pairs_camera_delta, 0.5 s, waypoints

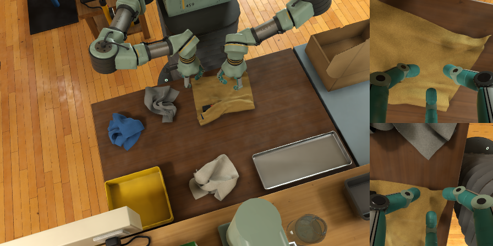R 22 -183 1286, 8 41 91, 20 -90 39, 39, tips 0 -28 147, 24 14 147, -24 14 146. L 196 -171 1270, 7 42 91, 57 -76 31, 40, tips 0 28 147, 24 -14 147, -24 -14 147. Base. Camera 1953, -7 -41 -91

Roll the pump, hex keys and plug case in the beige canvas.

R: position x=+15 y=-7 z=+5 rotation rx=-0.9 ry=-4.8 rz=-10.6 grip=+1 thumb thumb_x=+0 thumb_y=+0 thumb_z=+0 index index_x=+0 index_y=+0 index_z=+0 middle middle_x=+0 middle_y=+0 middle_z=+0 | L: position x=+15 y=-31 z=+7 rotation rx=+2.8 ry=+15.3 rz=+33.6 thumb thumb_x=+0 thumb_y=+0 thumb_z=+0 index index_x=+0 index_y=+0 index_z=+0 middle middle_x=+0 middle_y=+0 middle_z=+0 | base forward=+0 left=+0 turn_left=+0.0
